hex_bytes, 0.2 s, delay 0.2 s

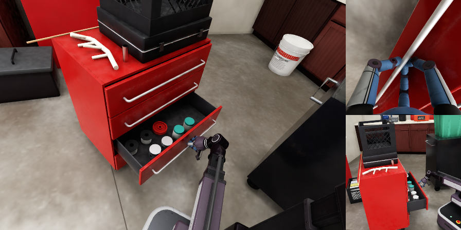R 257 965 651, -44 79 43, -57 -61 55, 3, tips 0 -12 143, 5 6 142, -5 6 142. Camera 1371, 11 73 67, 99 -15 0

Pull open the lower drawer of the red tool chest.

7FB76B78D800800800E60800800800800800800800800800
